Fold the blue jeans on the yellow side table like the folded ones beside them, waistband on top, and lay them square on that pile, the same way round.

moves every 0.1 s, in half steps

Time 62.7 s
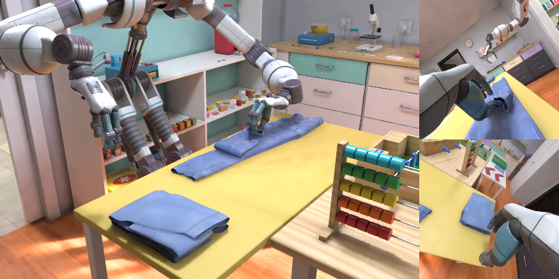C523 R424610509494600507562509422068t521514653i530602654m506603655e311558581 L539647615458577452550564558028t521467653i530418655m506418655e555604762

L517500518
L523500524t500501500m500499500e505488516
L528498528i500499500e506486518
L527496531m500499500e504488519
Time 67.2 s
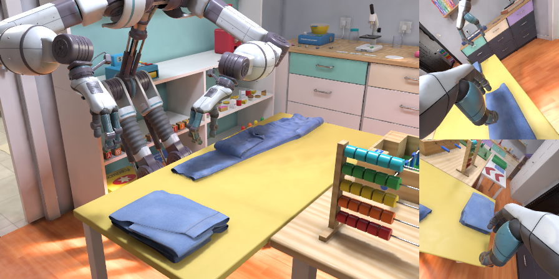C523 R424610509494600507562509422068t521514653i530602654m506603655e311558581 L488632563495600495565507575060t521482653i530402655m506402655e562585684

L456526452504500495500
L461536456502500496500
L464544458502500496500
L467550463e463512459
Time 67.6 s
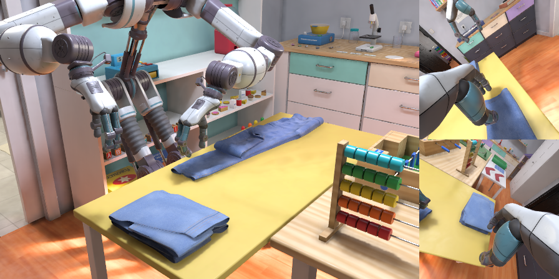C523 R424610509494600507562509422068t521514653i530602654m506603655e311558581 L480640553498600499566502575060t521482653i530402655m506402655e553587672

L474548467501500497500
L479544471501500497500
L480540477
L488532486
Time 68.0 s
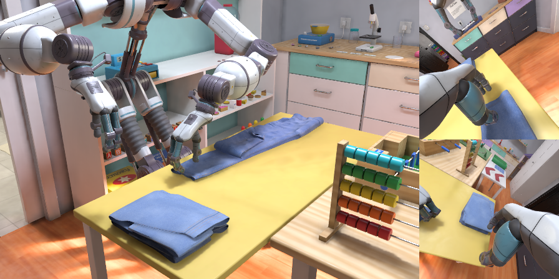C523 R424610509494600507562509422068t521514653i530602654m506603655e311558581 L475648547500600500566500575060t521482653i530402655m506402655e546589666

L495528496
L500524500
L501522502
L500518500
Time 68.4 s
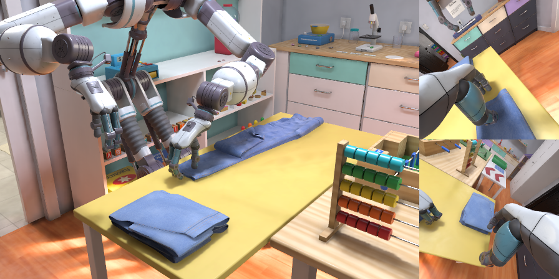C523 R424610509494600507562509422068t521514653i530602654m506603655e311558581 L474654546500600500566500575060t521482653i530402655m506402655e544592666

L500518500
L500512500
L501512502
L501512502500500500500
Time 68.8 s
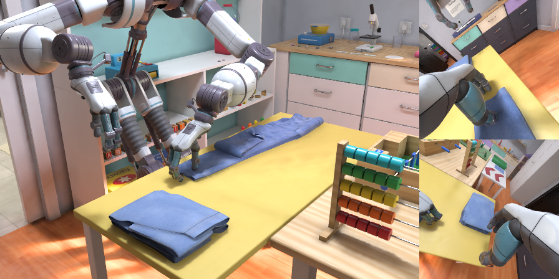C523 R424610509494600507562509422068t521514653i530602654m506603655e311558581 L474656546500600500566500575061t521483653i530402655m506402655e543592666

hold
Lt501499500
hold
Lt501497500i500502500m500502500
hold
L504510502t501491499i500506499m500503499
L505510504502500499500t501482498i499512499m500505499
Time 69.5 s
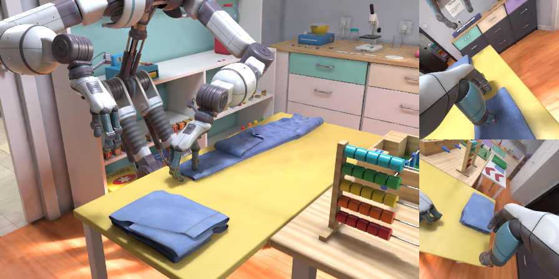C523 R424610509494600507562509422068t521514653i530602654m506603655e311558581 L474656547500600500566500576056t521480653i530405654m506404654e543592666

L506510506t502479497i499513498m500506498
L503510505t502474495i500516497m500509498
L504508507i500513498m500509499
L503506505t500493499i500505500m500505500
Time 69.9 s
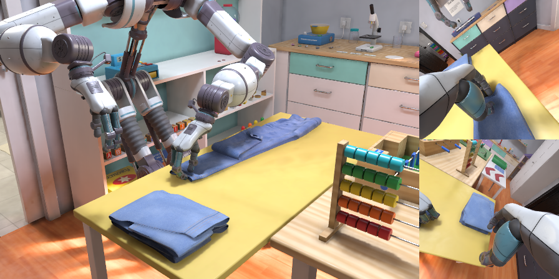C523 R424610509494600507562509422068t521514653i530602654m506603655e311558581 L475656548501600501566499576018t523457649i530421652m506414652e544593667

L505504504t500502502m500503501
L505504504502500499500t499505503m500502501
L505506504i500499501
L503506505t499504502m500502501
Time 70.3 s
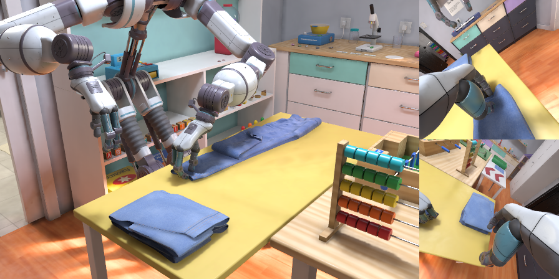C523 R424610509494600507562509422068t521514653i530602654m506603655e311558581 L475656548501600501566499575019t522458651i529420653m506416654e544592667

L506506506502500499500i500501501m500503500
L507506508t500503501
L506508506503500498500t500501500i500503500m500503500
L506508506t500496499i500506499m500504500
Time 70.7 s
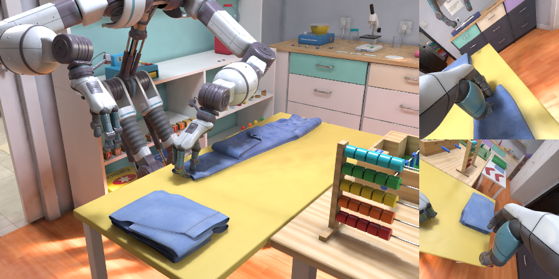C523 R424610509494600507562509422068t521514653i530602654m506603655e311558581 L476656549501600502566498576019t522459652i529420654m506420654e545592667

L506508506t501493498i500507498m500504499
L506508506502500496500t501486496i500511497m500506498e506492499
L504506507t502484495i500512497m500506498
L503504505503500498500t502483494i500512496m501507498
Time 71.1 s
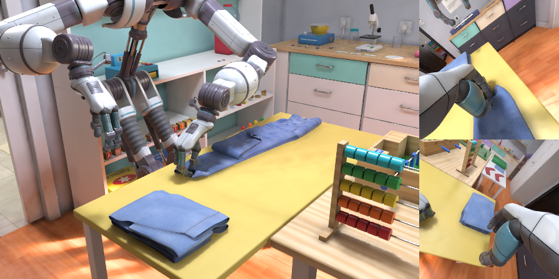C523 R424610509494600507562509422068t521514653i530602654m506603655e311559581 L477656550503600503565496576002t522450649i530428652m506426652e546591667

L503504505503500498500t502484494i500512496m501506498
L505504504503500498500t502484494i500513496m500505499
L505504504503500498500t502484494i499514496m500505499
L505504504504500495500t502483493i499515495
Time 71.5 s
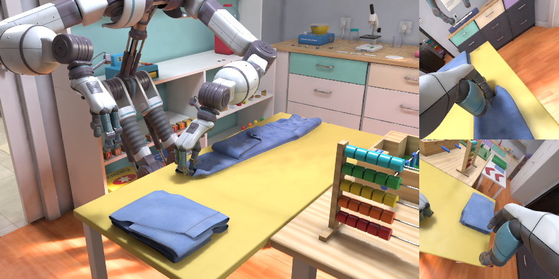C523 R424610509494600507562509422068t521514653i530602654m506603655e311559581 L478656551504600505565494576000t522448649i530429653m506430652e546590667

L505506504504500495500t503482493i499516494m500505499
L505506504504500495500t503481493m500505499
L505506504505500497500i500516494
Lt503480492i500517494m500506498
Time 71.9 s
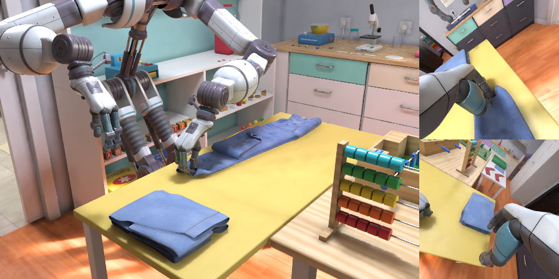C523 R424610509494600507562509422068t521514653i530602654m506603655e311559581 L478656551506600507565490575000t522448650i530429653m506431652e546589666

Li500518494
hold
Lt503479491i499518493m501506498
Li498518493
hold
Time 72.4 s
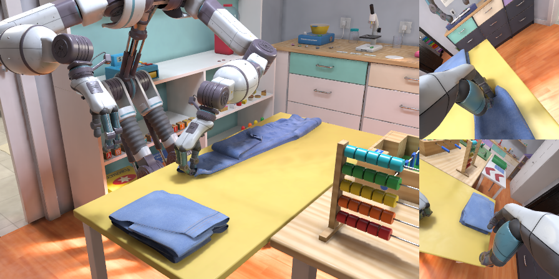C523 R424610509494600507562509422068t521514653i530602654m506603655e311559581 L478656551506600508565490575000t522448650i530430654m506432653e546589665

L502508503t503478491m500506497
hold
Li500519492m500506497
L503506501
L504502502t504477490
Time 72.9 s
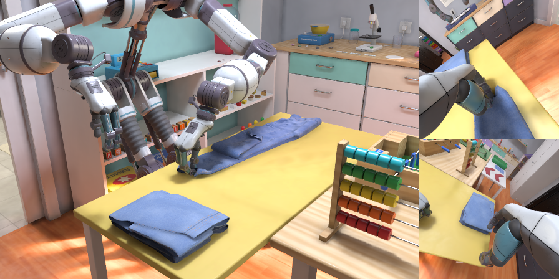C523 R424610509494600507562509422068t521514653i530602654m506603655e311559581 L478656551506600508565490575000t522448651i530430654m506433653e546589665

L502496503m501507497
L504490502
L504480502
L504474502498500501500
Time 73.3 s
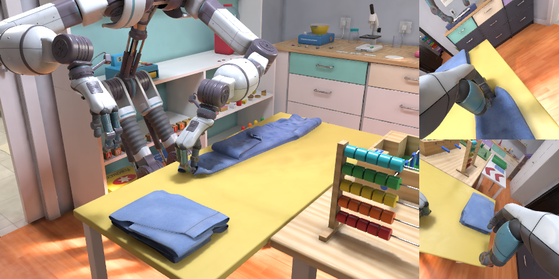C523 R424610509494600507562509422068t521514653i530602654m506603655e311559581 L479654552507599508565490575000t522448651i530430654m506433653e547588666

L505470504
L504468507498500501500
L507464508498500501500
L508464509499500503500
